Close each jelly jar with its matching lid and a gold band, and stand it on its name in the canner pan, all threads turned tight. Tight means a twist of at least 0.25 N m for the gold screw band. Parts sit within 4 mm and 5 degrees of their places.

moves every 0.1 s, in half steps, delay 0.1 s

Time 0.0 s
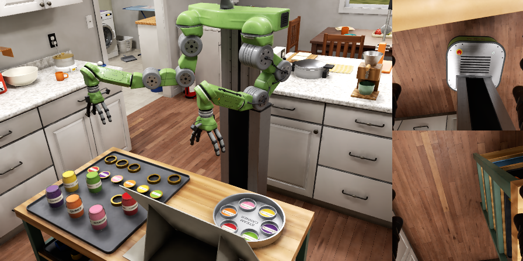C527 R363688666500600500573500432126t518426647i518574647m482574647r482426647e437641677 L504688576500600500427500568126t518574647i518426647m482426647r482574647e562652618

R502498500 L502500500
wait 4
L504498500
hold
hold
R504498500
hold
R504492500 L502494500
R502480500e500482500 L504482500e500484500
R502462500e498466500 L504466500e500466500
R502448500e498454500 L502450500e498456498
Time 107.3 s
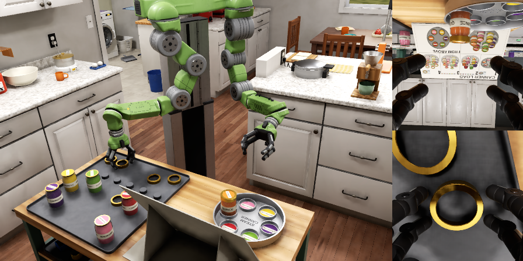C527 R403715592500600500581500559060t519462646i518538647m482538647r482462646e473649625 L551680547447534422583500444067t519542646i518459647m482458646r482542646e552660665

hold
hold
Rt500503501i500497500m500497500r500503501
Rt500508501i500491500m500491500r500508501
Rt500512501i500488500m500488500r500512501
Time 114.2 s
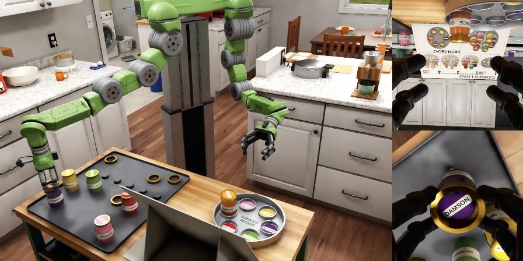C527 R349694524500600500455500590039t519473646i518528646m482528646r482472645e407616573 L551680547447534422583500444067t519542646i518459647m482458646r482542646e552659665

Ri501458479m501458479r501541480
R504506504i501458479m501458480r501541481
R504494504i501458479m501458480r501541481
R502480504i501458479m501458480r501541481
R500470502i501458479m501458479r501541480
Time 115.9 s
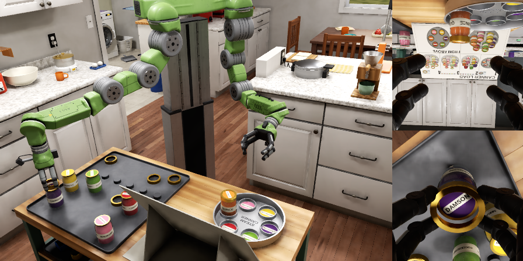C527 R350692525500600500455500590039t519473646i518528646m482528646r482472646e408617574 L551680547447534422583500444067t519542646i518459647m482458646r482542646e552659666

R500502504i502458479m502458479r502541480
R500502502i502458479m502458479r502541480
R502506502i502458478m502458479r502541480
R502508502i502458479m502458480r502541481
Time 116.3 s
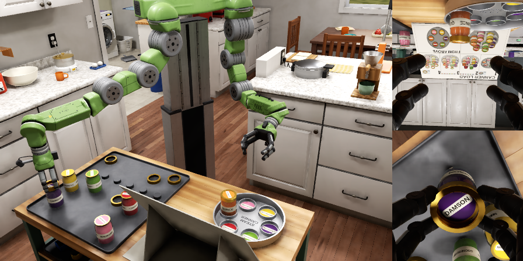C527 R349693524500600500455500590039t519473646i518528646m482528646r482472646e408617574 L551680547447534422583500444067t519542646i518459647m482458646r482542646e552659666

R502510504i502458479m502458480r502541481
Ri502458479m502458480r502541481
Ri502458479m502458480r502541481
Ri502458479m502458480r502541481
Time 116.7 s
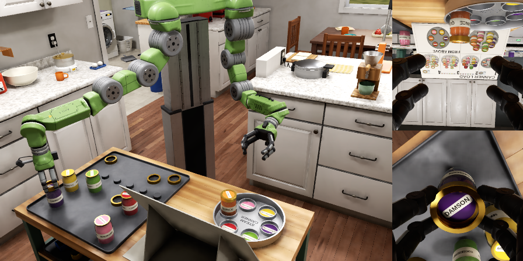C527 R349694524500600500455500590039t519473646i518528646m482528646r482472645e407616573 L551680547447534422583500444067t519542646i518459647m482458646r482542646e552659665

R502506504i502458479m502458480r502541481
R504494504i502458479m502458480r502541481
R504480504i502458479m502458480r502541481
R502470502i502458478m502458479r502541480
R502466502i502458478m502458479r502542480
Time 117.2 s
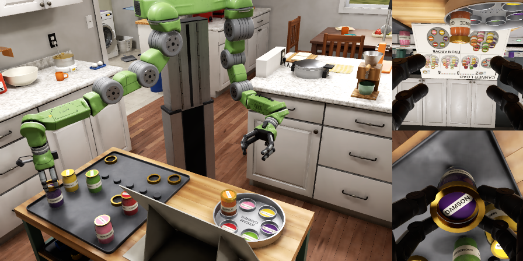C527 R349692524500600500455500590039t519473646i518528646m482528646r482472646e408617574 L550680546447534422583500444067t519542646i518459647m482458646r482542646e552659665

R502478504i502458478m502458479r502542480
Ri502458478m502458479r502541480
Ri502458478m502458479r502541480
Ri502458478m502458479r502541480
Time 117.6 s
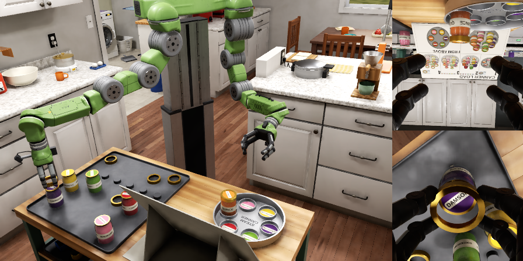C527 R349688524500600500455500590039t519473646i518528646m482528646r482472646e408616574 L551680547447534422583500444067t519542646i518459647m482458646r482542646e552659666

Ri502458478m502458479r502542480
R504506504i502458478m502458479r502542480
R504516504i502458478m502458479r502542480
R504520504i502458478m502458479r502541480
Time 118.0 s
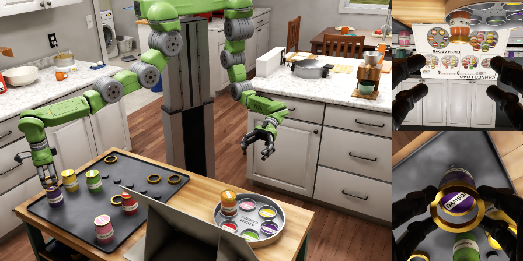C527 R350689524500600500455500590039t519473646i518528646m482528646r482472646e408617574 L551680546447534422583500444067t519542646i518459647m482458646r482542646e552659666

R502516504i502458478m502458479r502541480
R502510504i502458478m502458479r502542480
R502506502i502458478m502458479r502542480
R500504502i502458478m502458479r502542480
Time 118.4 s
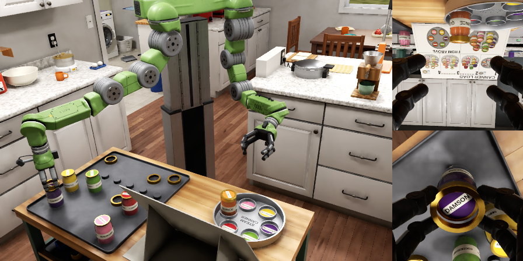C527 R350693525500600500455500590039t519473646i518528646m482528646r482472646e408618574 L551680546447534422583500444067t519542646i518459647m482458646r482542646e552659666

R500502502i502458478m502458479r502541480
R500504504i502458478m502458479r502541480
R502506504i502458478m502458479r502542480
R502506504i502458478m502458479r503542480
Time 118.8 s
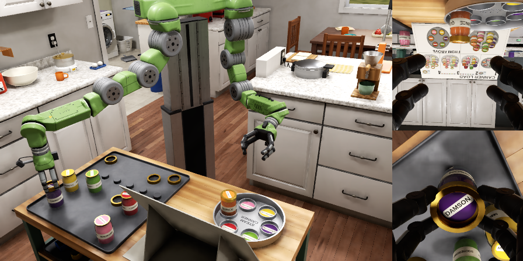C527 R350694524500600500455500590039t519473646i518528646m482528646r482472646e408618574 L551680547447534422583500444067t519542646i518459647m482458646r482542646e552659666

Ri503458478m503458479r503542480
Rt498528489i503458479m503458479r503542480
Ri503458479m503458479r503542480
Ri503458479m503458479r503542480
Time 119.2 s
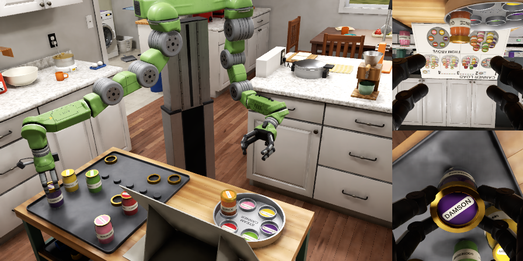C527 R350695524500600500455500590039t519473646i518528646m482528646r482472646e408618574 L551680546447534422583500444067t519542646i518459647m482458646r482542646e552659666

Ri503458478m503457479r503542480
R502494502i503458478m503457479r503542480
R504494504i503458478m503457479r503542480
Ri503458478m503458479r503542480
R502494504i503458478m503458479r503542480
Ri503458479m503458479r503542480
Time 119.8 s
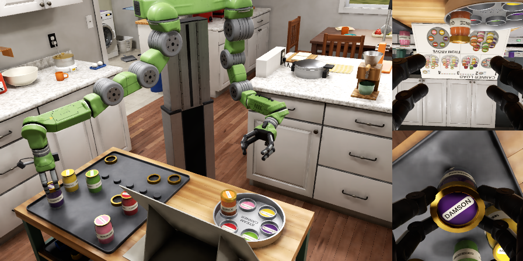C527 R350695525500600500455500590039t519473646i518527646m482528646r482472646e408618574 L551680546447534422583500444067t519542646i518459647m482458646r482542646e552659666

Ri503458478m503458479r503542480
Ri503458478m503458479r503542480
Ri503458478m503458479r503542480
R502500504500504500500i503458478m503458479r503542480
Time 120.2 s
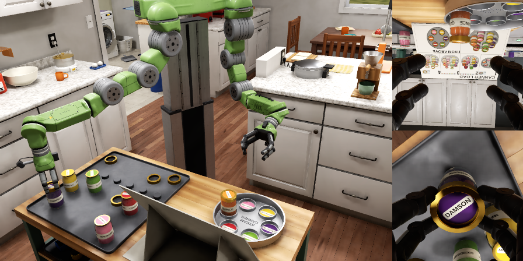C527 R350694524500600500455500590039t519473646i518528646m482528646r482472646e408618574 L551680547447534422583500444067t519542646i518459647m482458646r482542646e552659666

R502504504500522500500i503458478m503458479r503542480
R502506504500544500500i503458478m503458479r503542480
R504508504500574500500i503458478m503458479r503542480
R504508506500598500500i503458479m503458479r503542480
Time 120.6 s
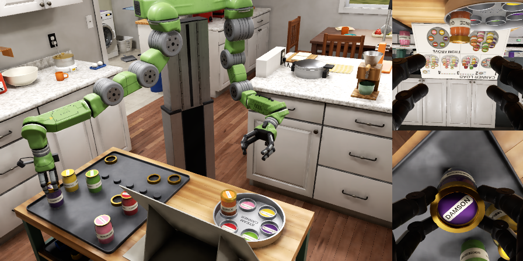C527 R350695524500600500469500595039t519473646i518527646m482528646r482472646e408618574 L551680547447534422583500444067t519542646i518459647m482458646r482542646e552659666

R504508506500610500500i503458479m503458479r503542480
R504508506500614498500i503458479m503458479r503542480
R504508506500614498500i503458479m503458479r503542480
R506508506500614500500i503458479m503458479r503542480
